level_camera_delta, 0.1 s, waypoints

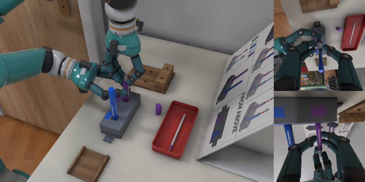R -52 557 543, 93 25 -27, 28 0 96, 8, tips 0 -13 145, 12 11 146, -12 11 146. L -46 507 536, -2 100 -3, 83 1 -55, 18, tips 0 18 145, 12 -17 147, -12 -17 146. Camera 638, -2 72 69, 100 3 0

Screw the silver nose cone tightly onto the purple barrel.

R503500500500500500492t500516493i500490496m500489496 L505500500503401503501t500500500i500500500m500500500
